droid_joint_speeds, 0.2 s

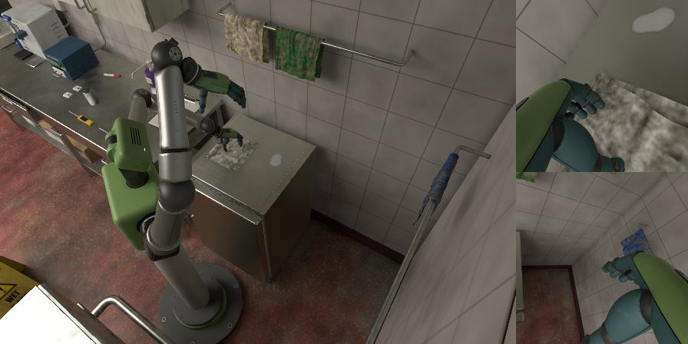R joints 160 17 -94 59 111 -115 50, 375 -108 1605, 0 0 -100, 99 -15 0, 96, tips 15 -12 123, 21 106 124, 4 106 125, -13 107 122, -28 104 102. L joints 96 73 -123 112 45 -42 65, 509 365 901, -2 0 -100, -100 -3 2, 70, tips 15 -4 125, 21 -89 125, 4 -89 125, -12 -90 122, -28 -92 108. Camera 187 -870 2253, 21 59 -78, 90 -43 -8

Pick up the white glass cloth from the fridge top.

[0.00, 0.00, 0.00, 0.00, 0.00, 0.00, 0.00, 0.00, 0.000, 0.000, 0.000, 0.000, 0.000, 0.000, 0.000, 0.000, 0.000, 0.000, 0.000, 0.000, 0.000, 0.000, 0.000, -0.28, -0.16, 0.03, -0.21, -0.24, 0.20, 0.24, 0.27, 0.000, 0.000, 0.000, 0.000, 0.000, 0.000, 0.000, 0.000, 0.000, 0.000, 0.000, 0.000, 0.000, 0.000, 0.000]
